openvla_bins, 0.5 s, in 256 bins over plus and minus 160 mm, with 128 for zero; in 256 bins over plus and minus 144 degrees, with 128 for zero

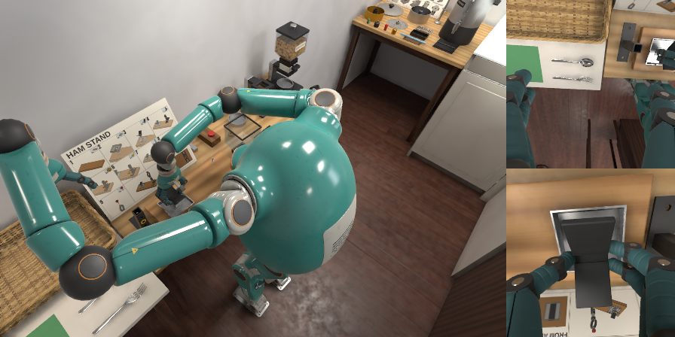R -289 99 1132, -5 63 77, -68 55 -49, 34, tips 0 -26 145, 12 26 146, -12 26 146. L -470 84 775, -4 61 79, 66 -58 48, 126, tips 0 75 145, 12 -74 147, -12 -74 147. Base. Camera 1059, 4 -62 -79

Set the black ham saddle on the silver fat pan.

127 133 134 128 128 128 39 128 128 128 128 128 128 128 128 128 128 128 128 128 128 128 255 128 128 128 128 128 128 128 128 128 128 128 128
